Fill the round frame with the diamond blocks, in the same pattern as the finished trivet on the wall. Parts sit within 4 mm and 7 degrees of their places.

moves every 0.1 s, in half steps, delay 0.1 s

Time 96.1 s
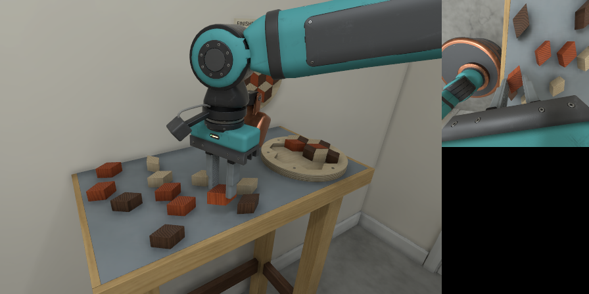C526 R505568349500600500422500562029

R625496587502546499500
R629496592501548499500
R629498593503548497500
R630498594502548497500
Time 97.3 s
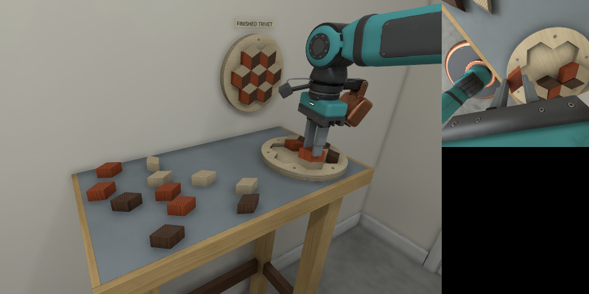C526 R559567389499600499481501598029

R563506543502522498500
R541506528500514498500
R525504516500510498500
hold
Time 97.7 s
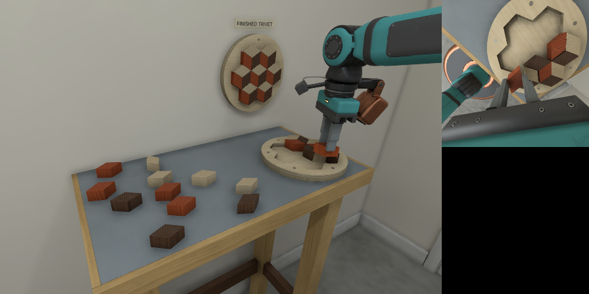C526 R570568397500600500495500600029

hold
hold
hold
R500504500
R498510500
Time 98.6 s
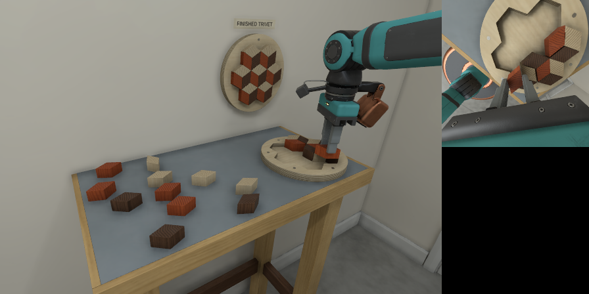C526 R571571398501600500497500600029

R502520506
R500516504
R502512500
hold
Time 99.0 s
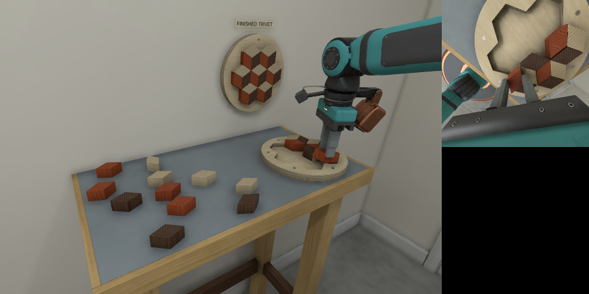C526 R572574399500600500497500600029

R502504498
R500502498500500500510
R500500498500500500509
hold
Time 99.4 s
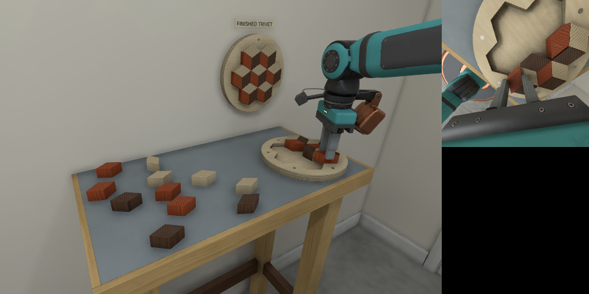C526 R572575399500600500497500600029

hold
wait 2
R500488498
R498478498
R490468490
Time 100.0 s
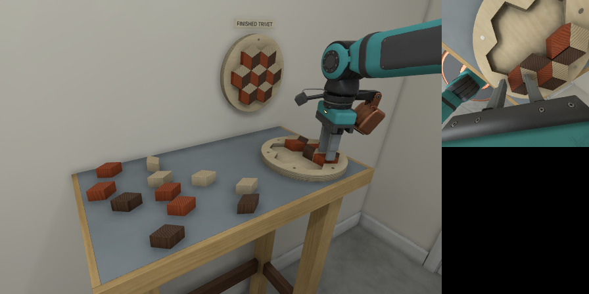C526 R572575399500600500497500600038

R477466479500498500507
R455474461
R431482444500496502500
R408492425500496502500
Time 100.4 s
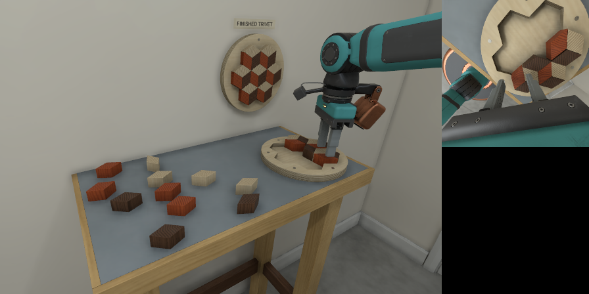C526 R568571396501600500497500600045

R393496412500494502500
R382498405
R378498400500494500500
R377498399
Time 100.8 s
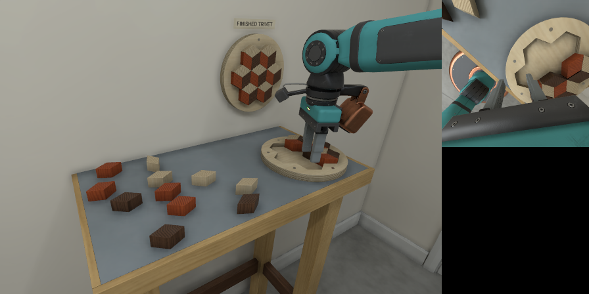C526 R555570386501600500494500600045

R376500399500494502500
R378500400498494502500
R381500403498494502500
R393502411498494502500
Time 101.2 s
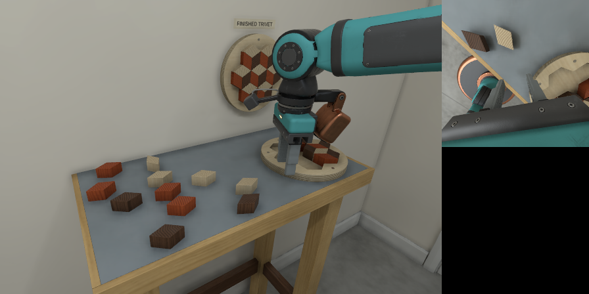C526 R534570370501600501492499600045

R404506421
R424510437
R443512450498498502500
R461510468
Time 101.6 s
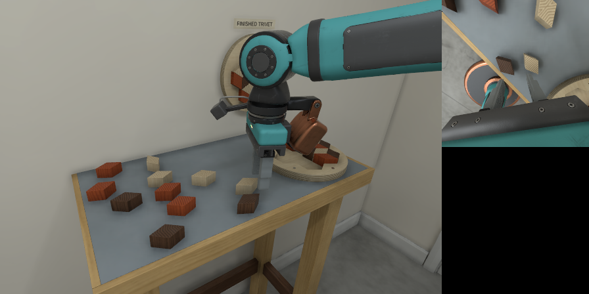C526 R520571359501600501489499599045

R478506480
R489502489
hold
hold
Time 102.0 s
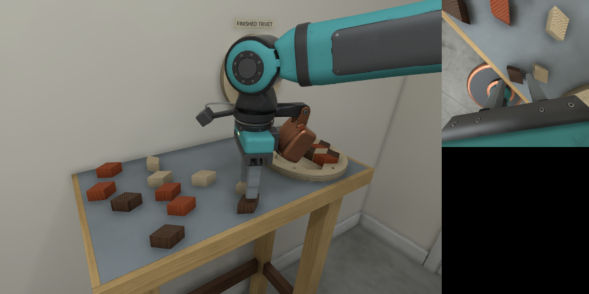C526 R517572356501600500489500599045

hold
hold
R502512498
R502526500
R502538500
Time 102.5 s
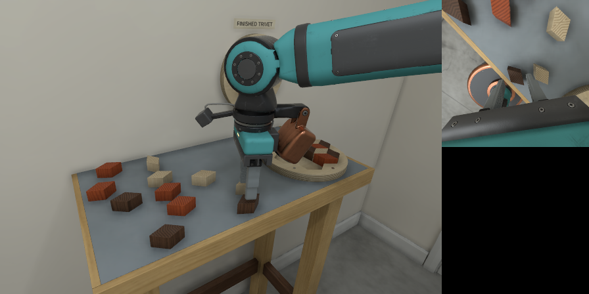C526 R516573356500600500489500599045

R502540500
R500532498
R502524498
hold
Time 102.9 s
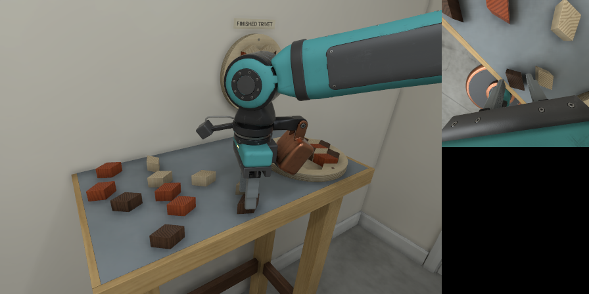C526 R516579356500600500489500599045

hold
hold
R500500498500500500478
hold
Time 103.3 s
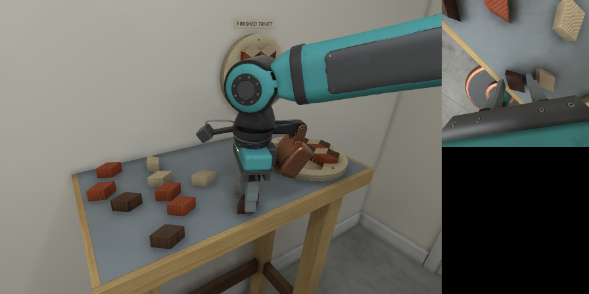C526 R517580356500600500489500599043

hold
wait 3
R502484498
R502468498
R504446500502498500500
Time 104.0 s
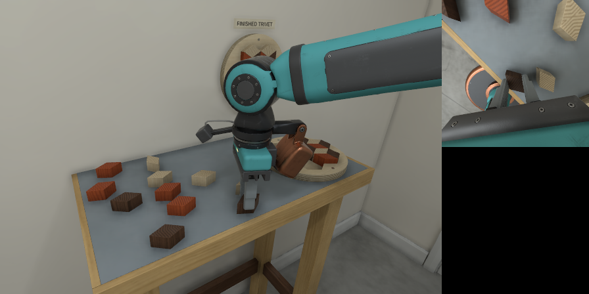C526 R516579356500600500489500599029

R508432505502494500500
R523436515500488500500
R539448529500478500500
R559466544500468500500
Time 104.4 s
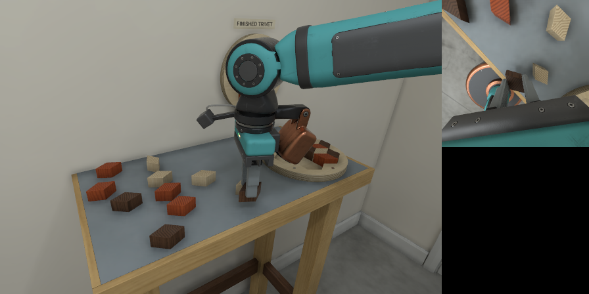C526 R518571357500600500486500599029

R576482559500458500500
R586492568500450500500
R594496574502446501500
R597498576502444501500
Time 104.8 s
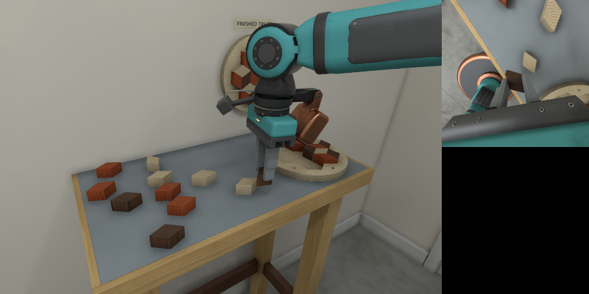C526 R528568366500600499465501594029

R601498576503444499500
R600500577503444499500
R599498577503444499500
R597498577503444499500
